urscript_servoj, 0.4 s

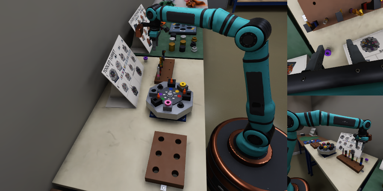R joints 30 17 77 0 85 -23, 728 -381 974, 0 0 -100, 12 99 0, 52. Camera 557 710 1573, 19 -70 -69, -98 -19 -7
servoj([0.5191, 0.2915, 1.3523, 0.0016, 1.4908, -0.3966])
rq_move(134)

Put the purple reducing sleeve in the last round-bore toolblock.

servoj([0.5480, 0.4530, 1.2470, -0.0013, 1.4349, -0.5221])
